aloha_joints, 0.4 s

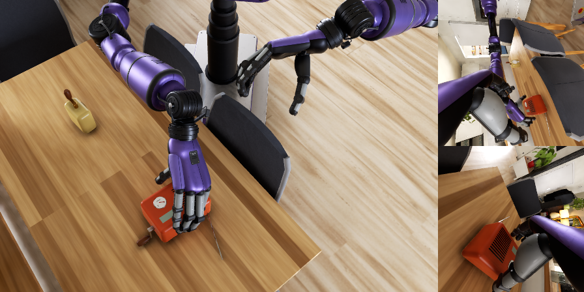R joints 98 3 -75 54 45 -69 0, 1094 -41 110, 31 -44 -84, 75 65 -7, 162, tips 26 -11 218, 37 178 220, 7 178 219, -22 178 213, -49 175 183. L joints 107 59 -72 109 111 -51 -77, 816 228 338, 75 -25 -61, 32 95 1, 138, tips 26 1 218, 37 -163 219, 7 -164 219, -22 -164 212, -48 -167 187. Torso joints 247. Camera 1614 157 1330, -52 -6 -85, -12 99 0
[1.860, 1.023, -1.251, 1.911, 1.933, -0.884, -1.338, 0.82, 0.026, 0.001, 0.218, 0.037, -0.163, 0.219, 0.007, -0.164, 0.219, -0.022, -0.164, 0.212, -0.048, -0.167, 0.187, 1.703, 0.056, -1.303, 0.947, 0.791, -1.210, -0.008, 0.97, 0.026, -0.011, 0.218, 0.037, 0.178, 0.220, 0.007, 0.178, 0.219, -0.022, 0.178, 0.213, -0.049, 0.175, 0.183, 0.247]

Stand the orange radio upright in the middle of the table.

[1.859, 1.023, -1.251, 1.911, 1.933, -0.884, -1.338, 0.82, 0.027, 0.000, 0.218, 0.037, -0.164, 0.219, 0.007, -0.164, 0.219, -0.022, -0.165, 0.212, -0.048, -0.167, 0.187, 1.689, 0.063, -1.304, 0.950, 0.783, -1.198, -0.007, 0.98, 0.027, -0.013, 0.218, 0.037, 0.177, 0.219, 0.007, 0.178, 0.219, -0.022, 0.178, 0.213, -0.049, 0.176, 0.183, 0.247]
